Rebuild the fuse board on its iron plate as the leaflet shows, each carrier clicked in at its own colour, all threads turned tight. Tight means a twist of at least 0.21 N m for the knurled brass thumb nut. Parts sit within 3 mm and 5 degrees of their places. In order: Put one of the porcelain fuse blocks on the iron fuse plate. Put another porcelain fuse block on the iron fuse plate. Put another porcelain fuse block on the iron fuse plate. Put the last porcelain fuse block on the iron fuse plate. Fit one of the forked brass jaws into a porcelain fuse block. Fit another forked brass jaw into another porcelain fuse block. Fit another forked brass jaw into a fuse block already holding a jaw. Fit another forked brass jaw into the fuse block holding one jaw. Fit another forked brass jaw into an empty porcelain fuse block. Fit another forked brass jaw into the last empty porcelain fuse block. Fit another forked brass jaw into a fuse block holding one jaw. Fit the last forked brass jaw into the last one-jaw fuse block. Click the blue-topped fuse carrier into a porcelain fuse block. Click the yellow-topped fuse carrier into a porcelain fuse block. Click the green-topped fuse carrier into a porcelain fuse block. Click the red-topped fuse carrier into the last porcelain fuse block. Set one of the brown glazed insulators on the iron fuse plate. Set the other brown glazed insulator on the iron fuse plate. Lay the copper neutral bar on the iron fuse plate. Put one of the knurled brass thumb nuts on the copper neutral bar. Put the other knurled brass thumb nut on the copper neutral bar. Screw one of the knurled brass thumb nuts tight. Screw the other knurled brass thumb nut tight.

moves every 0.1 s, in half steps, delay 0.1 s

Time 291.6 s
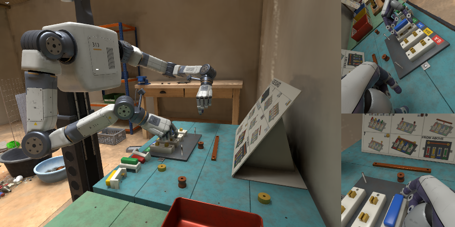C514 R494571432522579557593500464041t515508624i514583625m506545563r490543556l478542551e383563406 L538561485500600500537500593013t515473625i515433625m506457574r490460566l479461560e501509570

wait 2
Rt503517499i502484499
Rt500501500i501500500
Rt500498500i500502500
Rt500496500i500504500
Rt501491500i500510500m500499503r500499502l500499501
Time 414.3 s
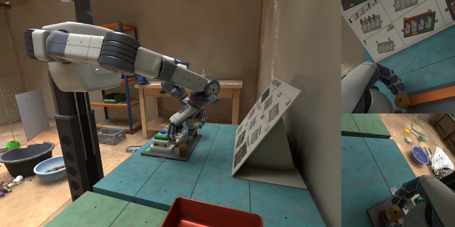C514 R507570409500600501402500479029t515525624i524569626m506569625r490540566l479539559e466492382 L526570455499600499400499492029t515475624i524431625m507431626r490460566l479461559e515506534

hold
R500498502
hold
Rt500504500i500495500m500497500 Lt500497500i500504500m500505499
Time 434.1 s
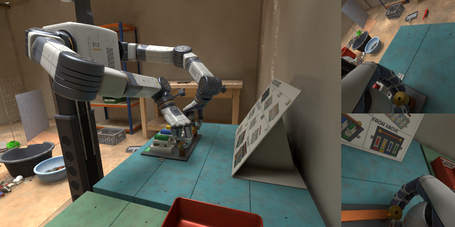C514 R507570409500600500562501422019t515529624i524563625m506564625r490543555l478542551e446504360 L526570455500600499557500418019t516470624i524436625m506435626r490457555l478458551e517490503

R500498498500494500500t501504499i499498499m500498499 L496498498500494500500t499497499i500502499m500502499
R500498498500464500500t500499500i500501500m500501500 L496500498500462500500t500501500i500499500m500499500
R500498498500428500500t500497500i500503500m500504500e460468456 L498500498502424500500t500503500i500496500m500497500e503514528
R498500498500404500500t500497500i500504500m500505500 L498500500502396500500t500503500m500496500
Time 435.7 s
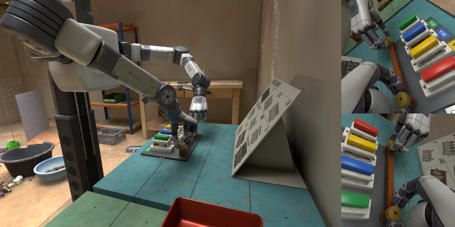C514 R508570408500600499566501575029t515525625i524569625m506569625r490541564l479538558e436481348 L526570455500600501519499598029t515475624i524431626m507431626r490460564l478461558e517484548

R498500500502432500500r500500502e494540500 L498500500500454500500r500500502e500470502
R500500500502422500500l500501501e515556515 L498500502500454500500l500500501e494496512
R502498502500410500500 L500500500500452500500
R498502502500398500500 L500500500500452500500
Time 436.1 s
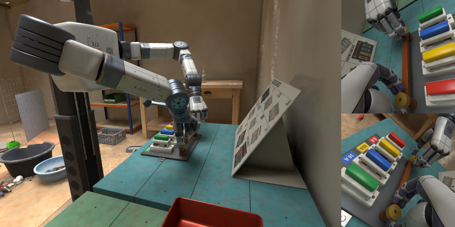C514 R507570408500600500518500598029t515525625i524569625m506569625r490541566l479539559e439492351 L526570455500600501485499599029t515475624i524431626m507431626r490460566l479461559e516481550

R500500502500390500500e575520563 L500498498500450500500
R500502502500384500500 L502500500500444500500
R502500502498382500500e583502585 L502500500498434500500
R502500500498380500500 L502500500498424500500
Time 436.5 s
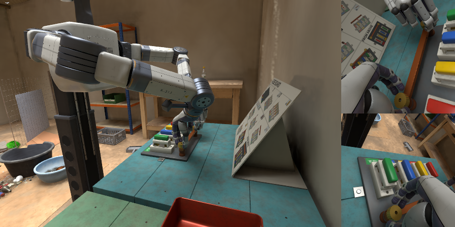C514 R507570409500600501433499575029t515525625i524569625m506569625r490541566l479539560e453496365 L526570455499600501443499582029t515475624i524431626m507431626r490460566l479461559e515490553

R502498498498380500500e569488585 L502500500500412498500
R500500498496380500500 L500500498502398498500
R500500498496386498500 L498500498500392500500e507552426
R502500498496396498500 L498500498500394500500
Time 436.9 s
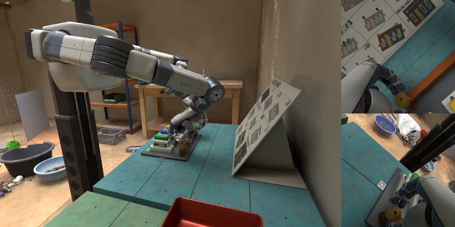C514 R507570409500600502400500503029t515525625i524569625m506569625r490541566l479539560e464494379 L526570455499600499403499525029t515475624i524431626m507431626r490460566l479461559e515502544

R502500496496426500500e517478527 L500500500502424500500
R502500498498464500500 L498502500502464500500
L500502500502490500500
R500500502
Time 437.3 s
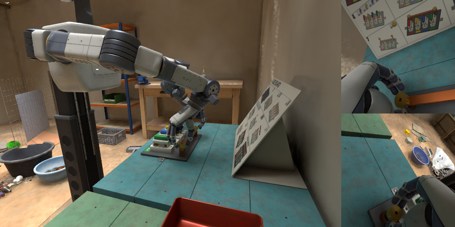C514 R507570408500600501402500478029t515525625i524569625m506569625r490541566l479539560e466491382 L526570455500600500400500500029t515475624i524431626m507431626r490460566l479461559e515506536

hold
R500500500t500506500i500495500m500496500 Lt500495500i500505500m500506500
hold
Rt500506500i500494500m500495500 Lt500495500i500506500m500506500
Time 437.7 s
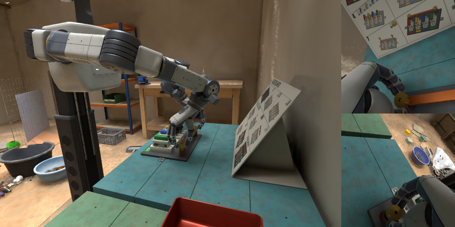C514 R507570409500600500402500479023t515528625i524565626m506566625r490541566l479539560e467491383 L526570455500600500400500499023t515473625i524435626m507434626r490460566l479461559e515506536

Rt500500499i500499500m500495500 Lt500501500i500506500m500501499
R500500500500508500500t500506498i499497499m500499499 L500500500500508500500t500498500i500501500m500503499
R500500500500540500500t501514496i499494498m500496498r500500498l500500498 L500500500500542500500t500491498i499503499m499506498r500500499l500500499e501478532
R500500500500576500500t502521494i499491497m500493497r500500497l501500497 L498500500500576500500t501483495i499506497m499509496r500500497l500500497
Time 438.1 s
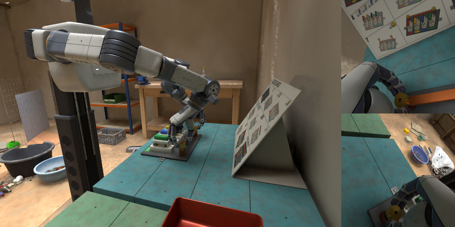C514 R507570409500600500401500489021t515529624i524564626m506565625r490541565l479539559e466492382 L526570455500600500401500511022t516473625i524437626m507436626r490460566l479461559e515505538

R500500500500600500500t502521494i498490497m500492497 L498500502500598500500t501479493i499509497m499510496l501500497e495454574
R498500500500610500500t503520494r500500497l501501497 L500500502500602500500r500500497
R498500500500616500500r500500497e451510430 L500498502498596500500t499481494r500500497l501499498
R498500500502616500500l500500498 L502498502498586500500m500510496l501499498
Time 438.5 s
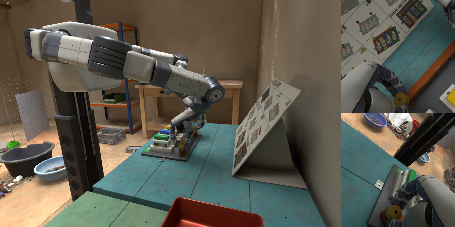C514 R507570408500600499427501568020t514530624i524564625m506564625r490541561l479540555e459495371 L525570455500600501435499576019t517471624i524438625m506436625r490460561l479460555e514496551

R500500500502618500500r500500497l500500498e429500417 L502500500498578500500t498482494r500500497l500500498e505446514
R500500500502614500500 L502500500498570500500l500500498
R500500500500606500500r500501497l500501498e425488431 L502498500500562500500r500499497l500500498
R500500500500598498500 L502498500500556500500
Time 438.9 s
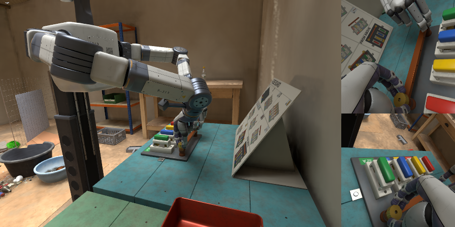C514 R507570408499600499488501599020t515530624i524564625m506564625r491541558l479540553e444495356 L525570455500600501473499596019t517471624i524438625m506436625r490460559l479460553e516484551

R500498500500586498500e444476454 L504498500500552500500r500499498l500499498e509462476
R500498500502570498500r499501498l500501499 L506498500498548500500e502506494
R500500502502560500500 L506498500498548500500e496542506
R502500502500558500500 L506498498498558500500t497481494r499499499l500499499e492568508
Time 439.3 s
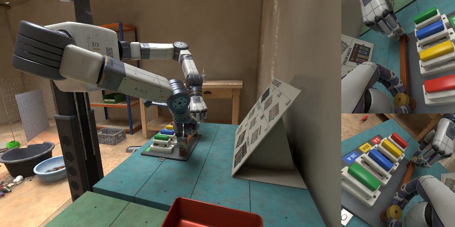C514 R507570408500600500540500592020t515530624i524564625m506565625r490542556l478541551e435490348 L525570455500600501508499600019t517471624i524438625m506436625r490459557l478459551e516483549

R502500500500556500500 L504500498500572500500
R502500500500552500500 L504500498500588500500
R502500500500548500500 L504500498500598500500
R502500500500546500500e502474500 L504500498500608502500e515524411
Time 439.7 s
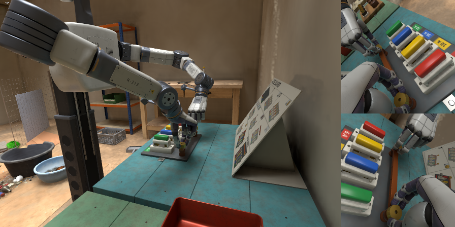C514 R507570408500600499571501571020t515530624i524564625m506564625r490542556l478541551e435481348 L525570455501600501562499579019t517471624i524438625m506436625r490458556l478458551e517495543

R500500500502544500500 L504500496500614502500
R500500500502546500500 L504498496500612500500
R502500500500550500500 L502498496500600500500e504498404
R502500500498556500500 L502498494500564500500
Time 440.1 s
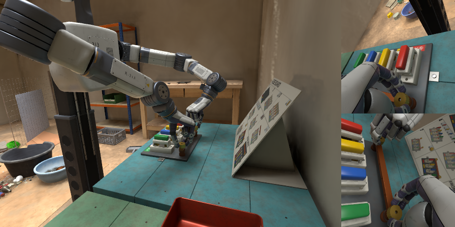C514 R507570409499600500590500545020t514530624i524564625m506565625r490542556l478541551e432485346 L526570456500600500599500514019t517471624i524438625m506436625r490458556l478458551e519497524

R502500500500562500500 L502498494502528500500t496482494m500509497r500499500
R502500500500566500500
R502498500500566500500t505519494m499492497r500501500e513542516
R502498498500546500500 L500498496500500500500
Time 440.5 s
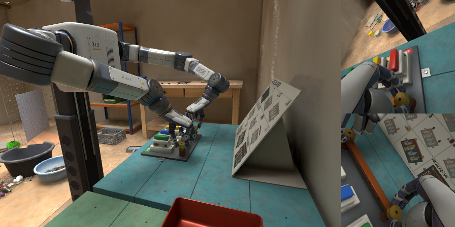C514 R507570409500600501600500502020t514530624i524564625m506565625r490542556l478541551e431495347 L526570456500600500600500502019t517471624i524438625m506436626r490457556l478458551e519496520

hold
Lt494482494i498509497
R502498498498502500500
hold
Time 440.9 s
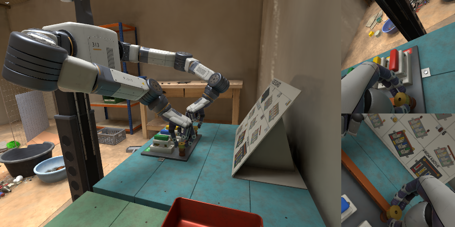C514 R507570409500600500600500493020t515529625i523564625m506564625r490543556l478542551e432496348 L526570456500600500600500502019t516471624i524438625m506436626r490457556l478458551e519496521

L500498494
Rt504527490i498487495m500489495 Lt497475491i498512496m500514495
R502500498500498500500t505531487i498485494m500487494 Lt498471488i497514494m500516493
R502500498500502500500t505532487i498484495 L500498494500504500500i497515494
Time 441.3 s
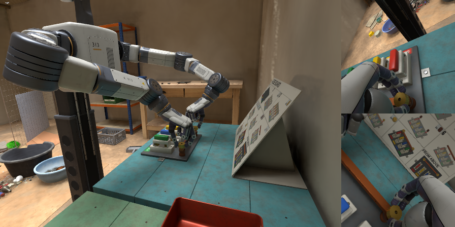C514 R507570409500600500600500494019t515530624i524563625m506564625r490543556l478542551e432496348 L526570456500600500600500502019t516470624i524438625m507436626r490457556l478458551e519496521

R502498498500514500500m500487494 L500498494500512500500
R502498498500522500500 L500498494500520500500t497471488
R502500498500522500500 L500498494500524500500
R500498498500522500500 L500498494500524498500
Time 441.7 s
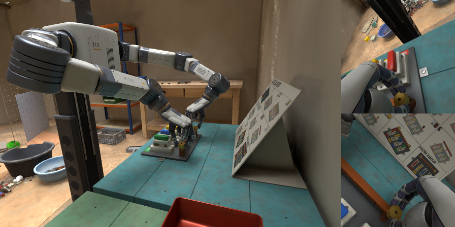C514 R507570409500600501598500482019t514530625i524563625m506564625r490543556l478542551e433498349 L526570456500600500600500491018t516470624i524438625m507436626r490457556l478458551e519496518

R500498498498522502500e514504509 L500498494500524498500
R500500498498522502500 L500498494500522500500
R500500498500522500500 L500498494500522500500
R500498498500522500500 L500498494500522500500
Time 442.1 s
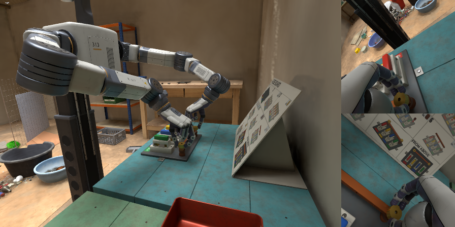C514 R507570409500600500595500468019t514530624i524563626m506564625r490543556l478542551e436500351 L526570456500600500597500475018t516470624i524438625m507436626r490457556l478458551e518496514

R500498498500520500500 L500498496500522500500
R500498498500520500500 L500498496500522500500
R498498498500520500500 L500498496500520498500
R498500498500520500500e514502509 L500498494500520498500e497490482
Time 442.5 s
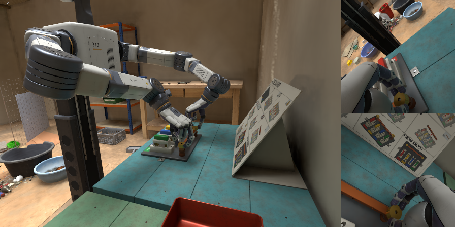C514 R507570409500600501588500453018t514530624i525563626m506564625r490543556l478542551e438502353 L526570456500600500592500460018t516470624i524438625m507435626r490457556l478458551e518496511

R498500498498518500500 L500498496500520500500
R500498498498518502500 L500498496500520500500
R500498498500518502500 L500498494500520500500
R498498498500518500500 L500498494500520498500
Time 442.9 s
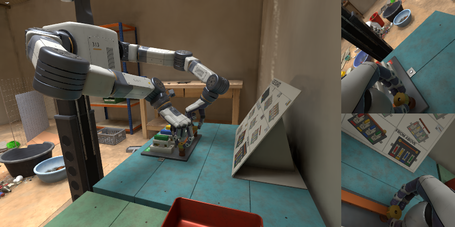C514 R507570409499600500583501444018t514530624i525563626m506564625r490543556l478542551e440503355 L526570456499600500586500449018t516470624i524438625m507435626r490457556l478458551e518495509

R498498498500518500500t507532487i497484494 L500498496500520498500
R498500498500516500500 L498498496502520498500
R500500498500516500500 L500498496502518500500
R500498498500516500500 L500498496500518500500
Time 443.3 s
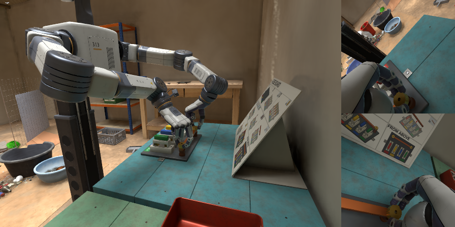C514 R507570409500600500575500433018t515530624i525563626m506564625r490543556l478542551e442505357 L526570456499600500578501437018t516470624i524438625m507435626r490457556l478458551e517495507

R498498498500516500500 L498498496500518500500
R498500498500516500500 L498498496500518498500
R500500498500516500500 L498498496500518498500
R498498498500514500500 L498498496500516500500
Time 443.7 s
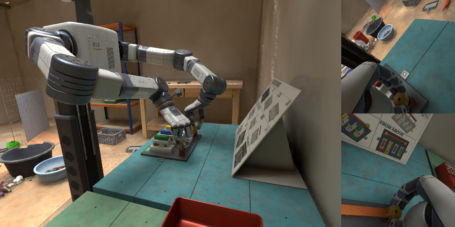C514 R507570409500600500568500427018t515530624i525563626m506564625r490543556l478542551e443506359 L526570456500600500571500430018t516470624i524438625m507435626r490457556l478458551e517494505

R498498498500514500500 L498498496500516500500
R498498498500512500500 L498498496500516498500e500490492
L498498496500518498500
L498498496500516500500
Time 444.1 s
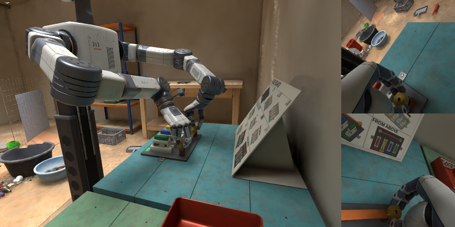C514 R507570409500600501562500422018t515530624i525563626m506564625r490543556l478542551e444507360 L526570456500600500562500421018t516470624i524438625m507435626r490457556l478458551e517493504

L498498496500516500500
L498498496500512498500
L498498496500508498500
hold
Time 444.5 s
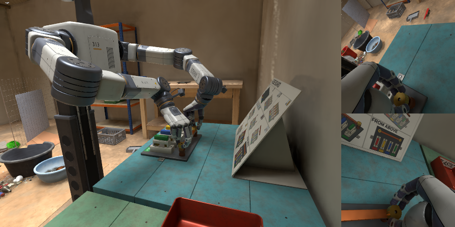C514 R507570409500600500562500422018t515530624i525563626m506564625r490543556l478542551e444507360 L526570455500600500557500418018t516470624i524438625m507435626r490457556l478458551e517493503

hold
Rt504518494i498491497m499492497 Lt497484495i499508497m500510496
Rt500502500i500499500m500499500 Lt500498500i500501500m500501500
Rt500498500i500502500m500502500 Lt500502500i500498500m500498500
Rt500496500i500504500m500504500 Lt499504500i500497500m500496500
Rt500491499i500509499m500509499r500499502l500499502 Lt498509499i500492499m500492499r500501502l500501501
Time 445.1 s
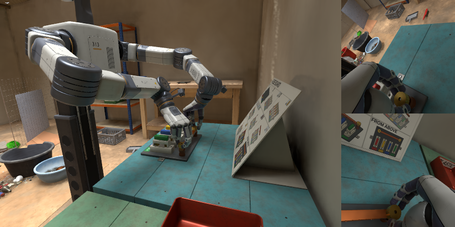C514 R507570409500600500562500422023t515528625i526566626m506566625r490543556l478542551e444507360 L526570455500600499556500417023t518472624i524435625m507433626r490457556l478458551e517493503

R500500500t500491499i499509499m500508500 Lt498508500i499491500m500492499l500501504
Rt500495500i498505500m500504501r500498506l500498505 L500500500t499505500m500496499r500502506l501502506
Rr500499504l500499503 Li499498501r500501504l500500504
Rt501501500i499499500m500499500 Lt499500500i500501500m500501500l500500503
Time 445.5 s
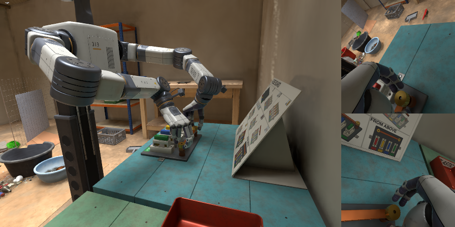C514 R507570408500600500562500422039t514519624i524574625m506574625r490541561l478540555e444507360 L526570455500600499556500417039t516480624i524426625m507426625r490459561l478460555e517493503

Ri500499500r500500502l501500502 Lr500500502l500500502
hold
Rr500500502 Lr500500502l501500501
Rr500500502l500500502 Lr500500502l501500501
Rr500500502 Lr500500502
hold
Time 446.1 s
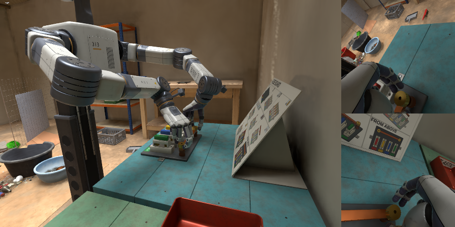C514 R507570408500600500562500422037t515521624i524573625m506573625r490541565l478539559e444507360 L526570455500600500556500417038t515480624i524427625m507427625r490459565l479460559e517493503

Lr500501501l500501501
Rr500499501 L500500502
hold
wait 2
R500502500500472500500t500502500i500498500m500499500e489482482 L500500500500474500500t500498500i500501500m500501500
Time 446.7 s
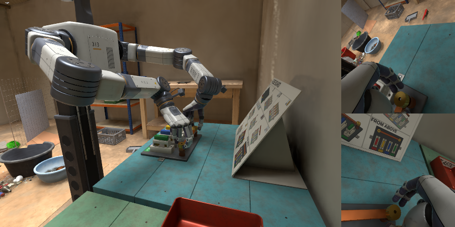C514 R507570409500600500562500422037t515521624i524573625m506573625r490540566l478539559e444507360 L526570455500600500556500417038t515480624i524427625m507427625r490460566l478461559e517493503

R502504500500442500500t501512498i499494499m500494499r500501498l501500499 L500502500500448500500t501488498i499506499m499506499r500499499l501500499
R502502498500422500500t500505500i500497500m500498500r500500499l501500500 L498504500500430500500t500496500i500502500m500502500r500499500l501500500e505512524
R502502500500416500500t501515497i499492499m500493498r500501498l500500498 L498504500500424500500t501486497i499507499m500507498r500500498l500500498
R502502498500420500500t499496501i500502500m500501500r500500501l500500501 L500502500500426500500t499504501i501499500m500499500r500500501l500500501
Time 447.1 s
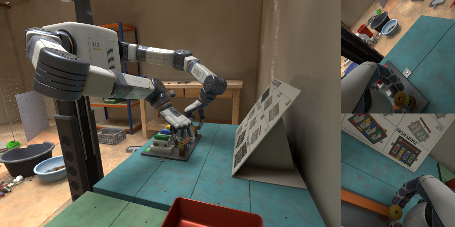C514 R507571409499600500592501460026t516527624i523568625m506568624r490540565l479539558e438501352 L526571455501600500586499449026t515472623i523432625m506431624r490460565l479461559e518495508

R500502498500434500500t498495501m500502501e467468469 L498502500500434502500t500505501m500499501l500500501
R502500498500460498500t498493501 L498502500500460502500t501507502i501497501
Rt499497501 L500500500498484500500t501503501
R500500500502496500500 L500500500
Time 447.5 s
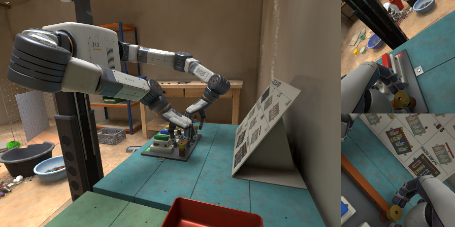C514 R507571409500600499600500490033t515522625i523571625m506570625r490540566l479539560e433497349 L526571455500600500598500478033t515478625i524430626m506430625r490460566l479461560e518497514

Rt500501500 Lt500499500
hold
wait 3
R498502502
hold
